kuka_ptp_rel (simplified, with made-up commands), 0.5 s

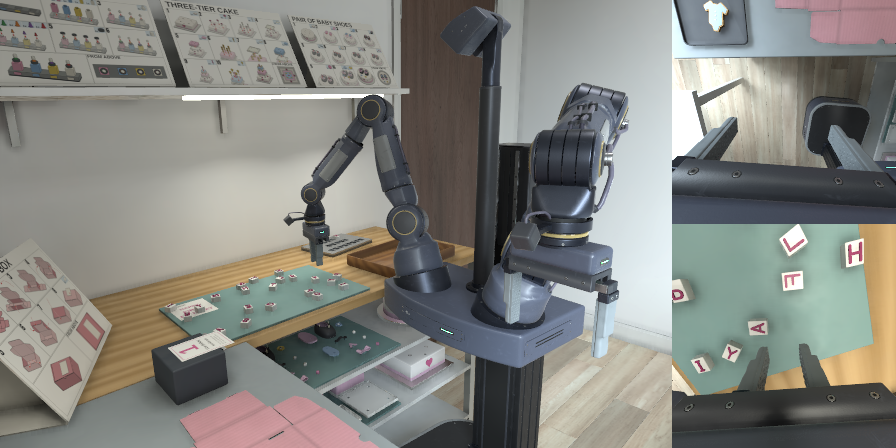R joints 51 3 -6 121 -17 40 -35, 213 -471 870, 0 0 -100, -16 -99 1, 36. L joints 21 14 -3 76 -18 82 -23, 421 463 1051, 0 0 -100, 0 -100 0, 110. Torso joints 468. Base. Camera 966 772 1339, -54 -81 -23, -82 56 -4

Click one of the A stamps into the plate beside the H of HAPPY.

R: PTP_REL {A1 -4.23, A2 2.91, A3 2.01, A4 2.28, A5 -4.90, A6 -3.18, A7 13.33}
L: PTP_REL {A1 0.03, A2 -0.05, A3 -0.01, A4 0.05, A5 0.02, A6 -0.03, A7 -0.03}
